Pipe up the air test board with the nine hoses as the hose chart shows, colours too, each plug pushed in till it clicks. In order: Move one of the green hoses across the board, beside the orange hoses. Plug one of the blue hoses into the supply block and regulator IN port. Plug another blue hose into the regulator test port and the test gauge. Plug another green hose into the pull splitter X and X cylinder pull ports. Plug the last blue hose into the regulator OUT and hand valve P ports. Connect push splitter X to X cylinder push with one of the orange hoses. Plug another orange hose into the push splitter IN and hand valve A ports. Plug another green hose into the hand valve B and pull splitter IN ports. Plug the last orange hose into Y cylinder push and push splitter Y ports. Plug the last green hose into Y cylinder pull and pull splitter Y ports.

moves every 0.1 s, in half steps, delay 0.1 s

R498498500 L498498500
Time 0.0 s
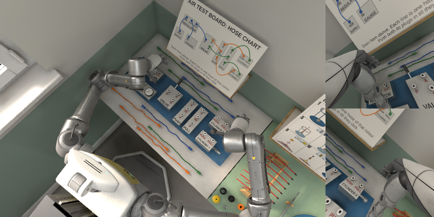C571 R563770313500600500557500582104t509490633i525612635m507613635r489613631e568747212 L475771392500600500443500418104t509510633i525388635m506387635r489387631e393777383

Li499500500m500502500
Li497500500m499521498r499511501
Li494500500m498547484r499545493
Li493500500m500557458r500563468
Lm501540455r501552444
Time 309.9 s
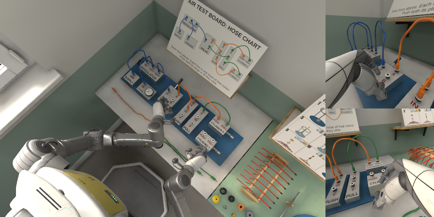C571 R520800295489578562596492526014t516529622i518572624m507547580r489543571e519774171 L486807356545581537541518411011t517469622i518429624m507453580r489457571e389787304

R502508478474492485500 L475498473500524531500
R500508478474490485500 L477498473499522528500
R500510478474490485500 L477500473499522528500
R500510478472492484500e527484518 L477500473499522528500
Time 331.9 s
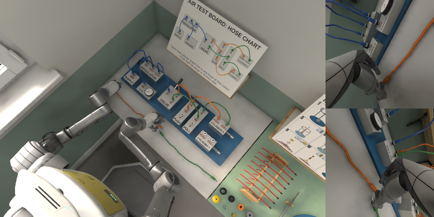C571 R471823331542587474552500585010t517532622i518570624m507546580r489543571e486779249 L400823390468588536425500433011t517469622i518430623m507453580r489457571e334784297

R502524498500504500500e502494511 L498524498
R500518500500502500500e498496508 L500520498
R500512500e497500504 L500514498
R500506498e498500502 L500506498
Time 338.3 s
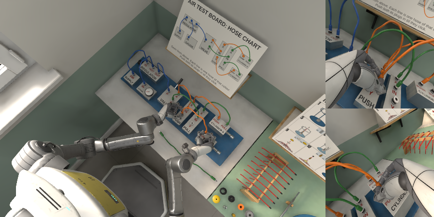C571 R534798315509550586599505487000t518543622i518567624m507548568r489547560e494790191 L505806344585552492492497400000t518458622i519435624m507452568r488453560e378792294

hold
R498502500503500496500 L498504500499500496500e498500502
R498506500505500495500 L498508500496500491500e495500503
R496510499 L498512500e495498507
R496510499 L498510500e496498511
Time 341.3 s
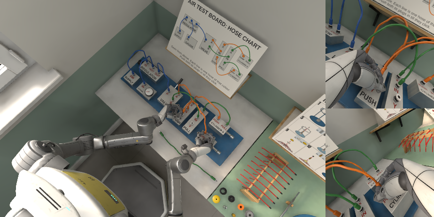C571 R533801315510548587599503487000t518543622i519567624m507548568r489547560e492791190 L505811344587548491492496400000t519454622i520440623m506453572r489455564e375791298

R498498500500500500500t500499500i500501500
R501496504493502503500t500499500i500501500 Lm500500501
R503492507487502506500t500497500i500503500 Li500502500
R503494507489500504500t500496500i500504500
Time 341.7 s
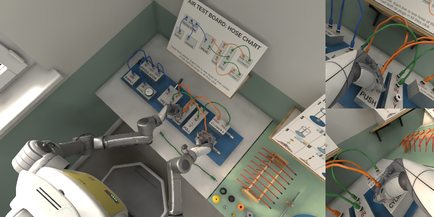C571 R534801316509549587599504487001t518541622i518568624m507548568r489547560e492790190 L505811344587548491492496400000t519454622i520440623m506453573r489455565e375791298

Ri500502500
Rt500497500m500499503r500499503 Lt500498499i500502499
Rt499495500i500498500m500499506r500499505
Ri500498500m500500506r500499506
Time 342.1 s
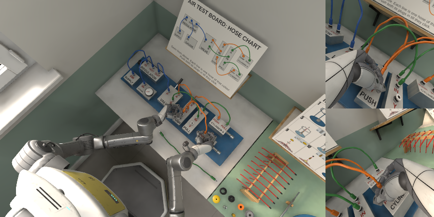C571 R534801316508553584599505487006t517537622i518571624m507548569r489547561e494790193 L505811344587548491492496400000t519454622i520441624m506453574r489455565e375791298

R498498498i500497500m500500507r500499506 Lm501500500
Rt500502500i500499500m500500507r500498506
Rt501505500i500496500
R498498500500498500500i501495500
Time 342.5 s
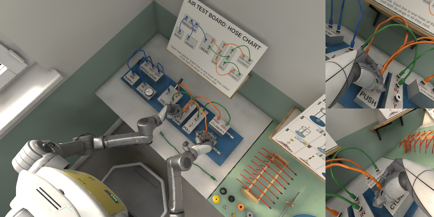C571 R534801316508553584599505487008t517534622i518569624m507547578r489545569e494790192 L505811344587548491492496400000t519454621i520441623m507453574r489455565e375791298

Rt501505500i501495500m500500501
R498498500500500500500t501505500i501494500
Rt500503499i500496498
Rt501513494i502486492m500500497r500500498
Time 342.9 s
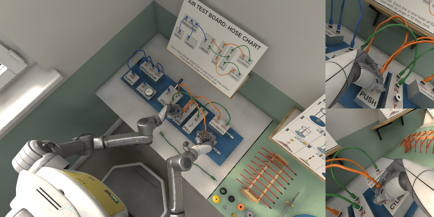C571 R534801316508553584599505488001t518539623i519565625m507547580r489544571e494790192 L505811344587548491492496400000t519454621i520441623m507453574r489455565e375791298

R498506500t503523488i505477485r500500497
R498512500t503527486i506474483m500500496r500500497
R498518498t503526487m500500497r500500497
R498522498t503526488m500500497r500500497
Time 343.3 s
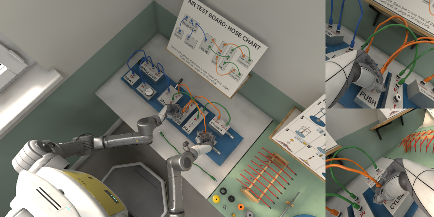C571 R534802316508553584599505487000t518540621i519563623m507547577r489544569e494790192 L505811344587548491492496400000t519454621i520441623m507453574r489455565e375791298

R498520498t502526488i505475485m500500497r500500497
R498514498t502526488m500500497r500501497
R498512498t502526488m500500497r500501497 Li500502499
Rt503526488m500500497r500501497 Lm499500500
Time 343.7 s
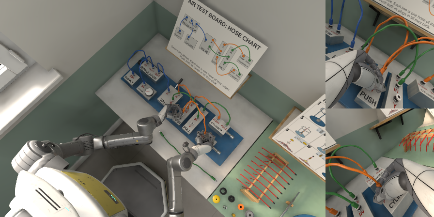C571 R534803316508553584599505487000t518541621i520563623m507547573r489544564e493790192 L505811344587548491492496400000t519454621i520441623m507453574r489455565e375791298

R498506498t503526488m500500497e506498501
R498502498t503525488m500501497r500501498
Rt503525488
R498502500t503526487r500501499
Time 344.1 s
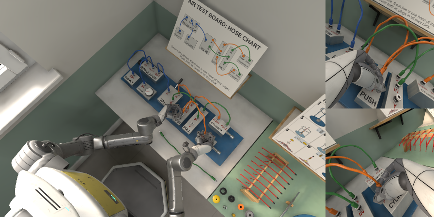C571 R534803316508553584599505487000t518541621i520563623m507548569r489545561e494790192 L505811344587548491492496400000t519454621i520441623m507453574r489455565e375791298

Rt503526487
Rt503526487
Rt503526487
Rt503526487 Lt500498500
Rt503526487 L496498501t500502500i500499500m500500501r500501501
Rt503526487 L493498503t498511501i499491501m500501503r500501504
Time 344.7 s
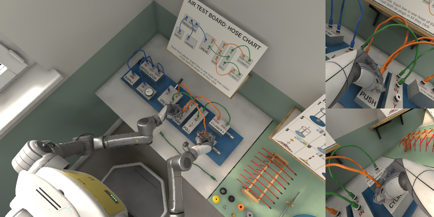C571 R534803316508553584599505487000t518541621i520563623m507548568r489546560e494790192 L505811344587548491492496400000t519454622i520441623m507453574r489455565e375791298

Rt503526487 L493500505t497516500i498487500m500500506r500501506
Rt503526487 L495500505t498514500i498488500
Rt503526487 L498500508
Rt503526487 L500498510m500500501
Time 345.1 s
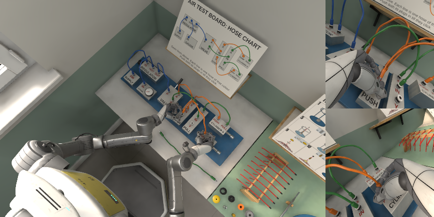C571 R534803316508553584599505487000t518541621i520563623m507548568r489546560e494790192 L504811345587548491492496400011t517468622i518429624m507453579r489456571e375791298

Rt503526487 L500498512
Rt503526487 L500498512
Rt503526487 L502500509i500501500
Rt503526487 L503500507
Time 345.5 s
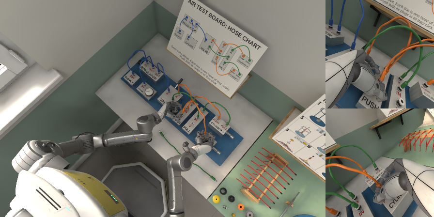C571 R534803316508553584599505487000t518541621i520563623m507548568r489546560e494790192 L504811347587548491492496400015t516471622i518426624m507453580r489456571e375790300

Rt503526487
Rt503526487
Rt503526487
Rt503526487
Rt503526487 Lt500499500i500501500
Rt503526487 L500496500491494506500
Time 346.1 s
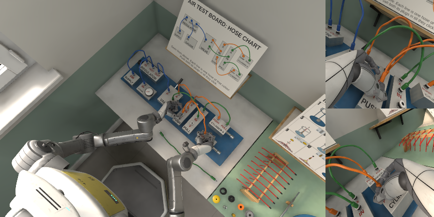C571 R534803316508553584599505487000t518541621i520563623m507548568r489546560e494790192 L505811348587548491492496400015t516471622i518427624m507453580r489456571e376790300

Rt503526487 L504496501481488513500t500495499i500506498m500500499r500500499
Rt503526487 L506496501479486516500t500498500i500502500m500500501r499500500e525490527
Rt503526487 L506496501477486516500t500496500i500504499m500499500r500500499e525486538
Rt503526487 L504494501477486516500t500501501i500499501m500500501r500500501e526480546
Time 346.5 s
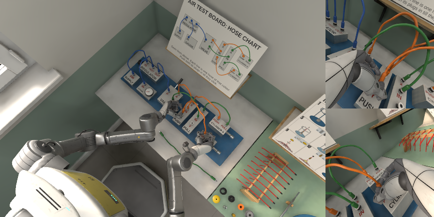C571 R534803316508553584599505487000t518541621i520563623m507548568r489546560e494790192 L505811349584554491500483401010t517468622i518430623m507453580r489456571e379789303

Rt503526487 L504496501476486518500
Rt503526487 L506496501476486518500
Rt503526487 L506494501476488518500e541482528
Rt503526487 L506494501476486518500e536474546
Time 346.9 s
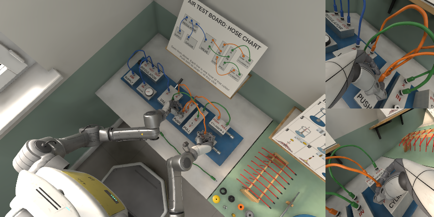C571 R534803316508553584599505487000t518541621i520563623m507548568r489546560e494790192 L506811349578561490513467406011t516469622i518430624m507453580r489456572e385786309

Rt503526487 L504496503476486518500e537470550
Rt503526487 L504496503476486518500e538468544
Rt503526487 L504494501478488518500
Rt503526487 L504494501485492513500
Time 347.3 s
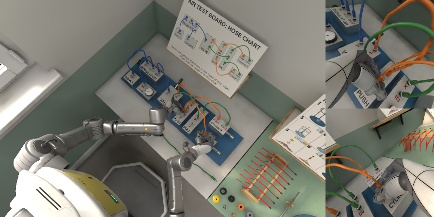C571 R534803316508553584599505487000t518541621i520563623m507548568r489546560e494790192 L507810349572568486527454415011t516469622i518430624m507453580r489456572e391781317

Rt503526487
Rt503526487
Rt503526487
Rt503526487 Lt500498500i500502500
Rt503526487 L498500500t501495500i500505500
Rt503526487 Lt501495500
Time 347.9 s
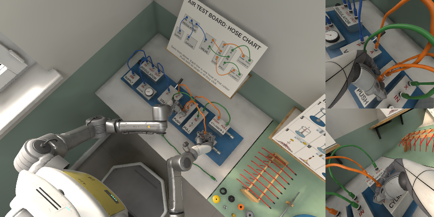C571 R534803316508553584599505487000t518541621i520563623m507548568r489546560e494790192 L507810349569570485531452418011t517469622i518430624m507453580r489456572e395779319

Rt503526487 Lt501495500i501505500
Rt503526487 Lt501495500i501505500
Rt503526487 Lt501495500i501505500
Rt503526487 Lt500498499i500502499
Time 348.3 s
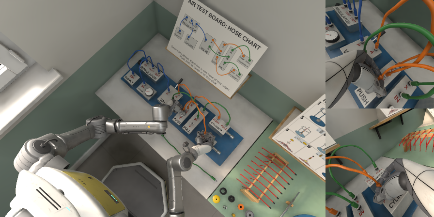C571 R534803316508553584599505487000t518541621i520563623m507548568r489546560e494790192 L507810349569570485531452418002t517463623i519436624m507453580r489456572e395779319

Rt503526487 Lt501494497i501507496m500500498r500500498
Rt503526487 Lt501489495i502512493m500500496r500500497
Rt503526487 Lt501487495i502513493r500500497
Rt503526487 Lt501487496m500500497r500500497
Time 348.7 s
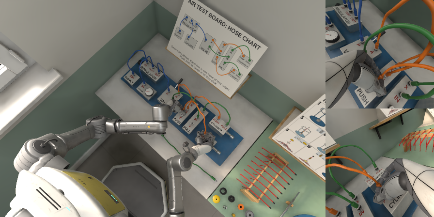C571 R534803316508553584599505487000t518541621i520563623m507548568r489546560e494790192 L507810349569570485531452418000t518461622i519437623m507453578r489456570e395779319

Rt503526487 Lt501487495m500500497r500500497
Rt503526487 Lt501487495m500500497r500500497
Rt503526487 Lt501487495m500500497r500500497
Rt503526487 Lt501488495m500500497r500499497
